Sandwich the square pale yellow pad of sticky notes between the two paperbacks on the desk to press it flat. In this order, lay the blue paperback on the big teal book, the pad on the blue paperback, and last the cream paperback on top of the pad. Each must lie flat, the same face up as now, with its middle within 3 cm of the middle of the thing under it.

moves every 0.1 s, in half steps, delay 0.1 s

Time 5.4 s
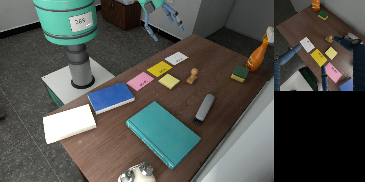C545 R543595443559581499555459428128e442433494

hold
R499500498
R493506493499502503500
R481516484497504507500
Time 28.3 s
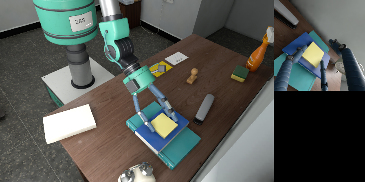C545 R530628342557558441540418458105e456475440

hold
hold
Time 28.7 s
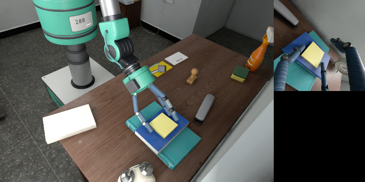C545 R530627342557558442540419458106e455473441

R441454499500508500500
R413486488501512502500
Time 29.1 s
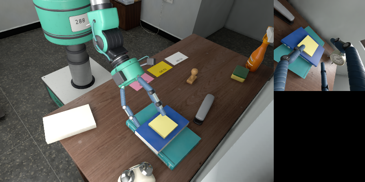C545 R514621341553558438537418456106e447467443

R395502482500512500500
R396500480500514500500
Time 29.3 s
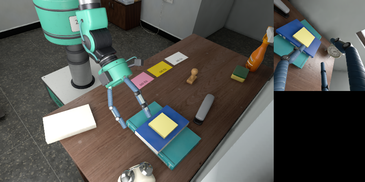C545 R503621339550558436535418454106e442465442

R394500481500514500500
R396502480499514503500
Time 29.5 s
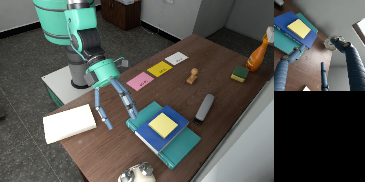C545 R491621337547558433533418452106e436465441

R396502480499514503500
R397506481500514500500
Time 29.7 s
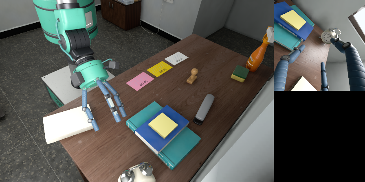C545 R480621335544558431531418451106e431464440

R397514481500514500500
R399520480500514500497
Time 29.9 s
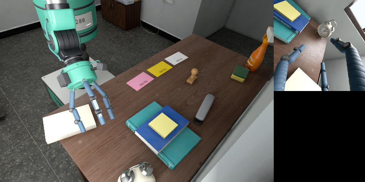C545 R469623333541558429528418450106e426465438

R410520483500512500500
R422520485498512501500
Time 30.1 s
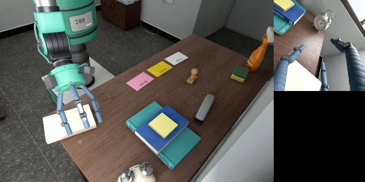C545 R460625331538558428526418448106e422466437

R444514490499508503500
R466510495501506502500
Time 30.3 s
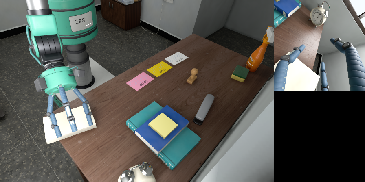C545 R453627330536558427525418448103e419467435

R485504498
hold
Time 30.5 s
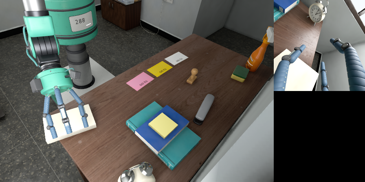C545 R451627329535558426524419447103e418467435

hold
hold
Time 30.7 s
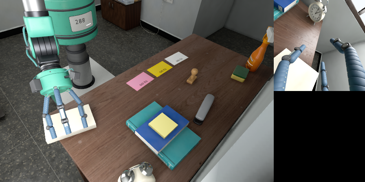C545 R451627329534558426524419447103e418467435

hold
hold
R498526501
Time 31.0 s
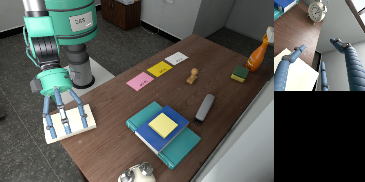C545 R451627329534558426524419447103e418467435

R498552504
R496560512
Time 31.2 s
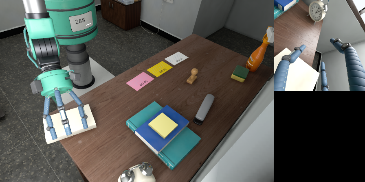C545 R451633330534559427525419447103e419471433

R493540519
R488520533498492501500
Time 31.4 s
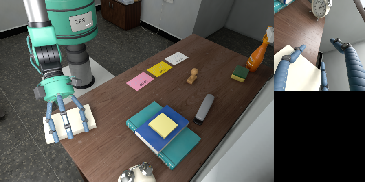C545 R450637331534558426524419447103e418475431

R486510546500482500500
R484502554500476500500e461494510
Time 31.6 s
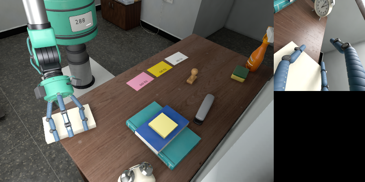C545 R449638336538558428528419449102e416475431

R484502554503476501500e460492511
R484502554503476501500
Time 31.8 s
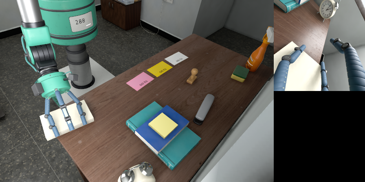C545 R447638342544558432532419451102e412474433

R486502553503476501500
R486502549503478501500
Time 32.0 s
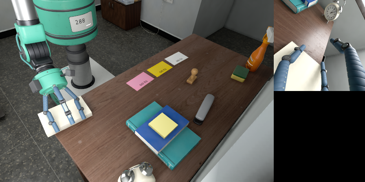C545 R446638347550559436536419454102e408473433

R487502543501480502500
R490502530500486500500
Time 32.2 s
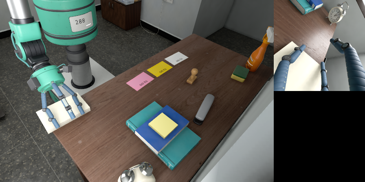C545 R444638351554559440540419456102e405472433

R495502519502492499500
R499502510
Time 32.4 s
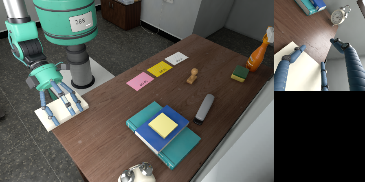C545 R444638353556559441541419457102e403472433

hold
hold
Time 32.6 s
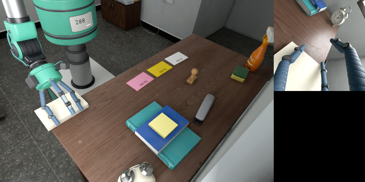C545 R444638354556559442541419457102e403472433

hold
R494480509
R484460517500500500490
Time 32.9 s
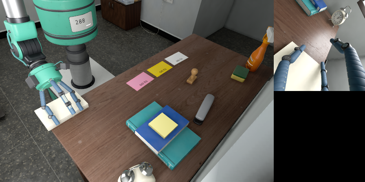C545 R444638354556559442541419457102e403471434

R462462538500500500500
R442488559501500502480
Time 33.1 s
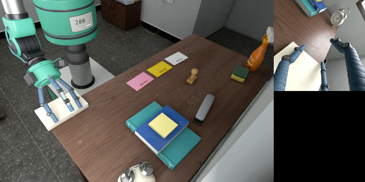C545 R441633356556559441541419458103e400466437

R429502572
R428502573502500499484
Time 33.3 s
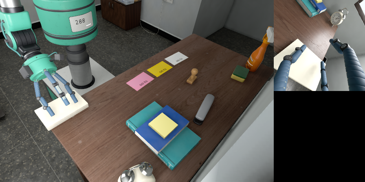C545 R434633363555560442541420457083e395465440

R428502573
R431506571500500500496
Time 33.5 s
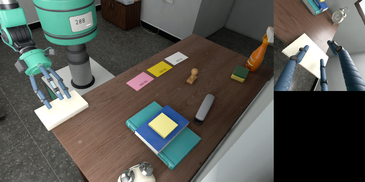C545 R427633371555560442541420457073e389464442

R448520556
R467540534499500498500
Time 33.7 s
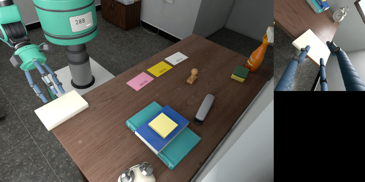C545 R420633378555559442541419457070e383465443

R483556515498500497500
R493562504494500494500
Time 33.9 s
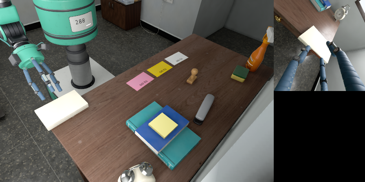C545 R417638381556558441540419458070e380470441

R506550494488500488500
R512530488482502483500
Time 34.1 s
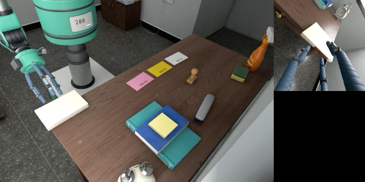C545 R417645381558555440538417460070e377479437

R515516486477502479500
R516510483474500476500
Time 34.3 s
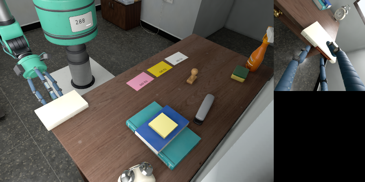C545 R418647380561547436532412466070e375487434

R517508482473500475500
R516506483474502476500
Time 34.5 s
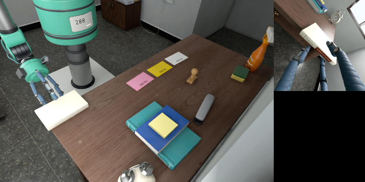C545 R420648378565536433525407474070e373497431

R509504492483502484500
R502500496
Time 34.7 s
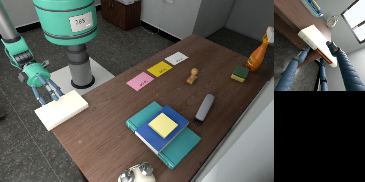C545 R422649376567525430517403482070e372504429

Re502506511
Re503504512
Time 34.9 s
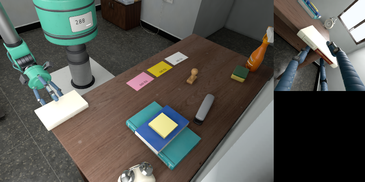C545 R422649376567523429516403483070e372504429

hold
hold
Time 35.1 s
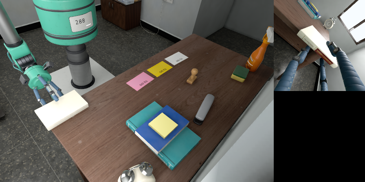C545 R422649376567523429515403483070e373505430

R500500500500500500460
R501498502498500501460
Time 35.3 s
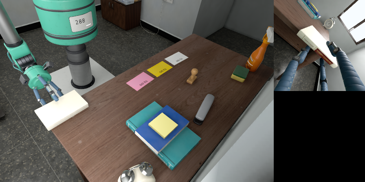C545 R422649376567523429515403483070e373505430

R500498500500500500460
hold
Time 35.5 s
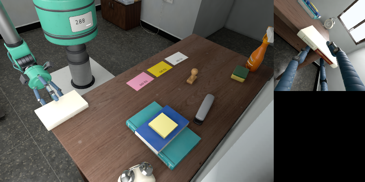C545 R422649376567523429516403484070e373504430

R500500500
R500500500498500501460
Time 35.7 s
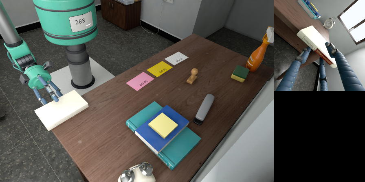C545 R422649376567523429515403483041e373504430

R500500500500500500460
hold
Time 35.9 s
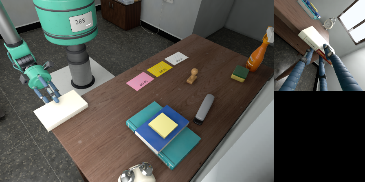C545 R422649376567522429515402484040e373505430

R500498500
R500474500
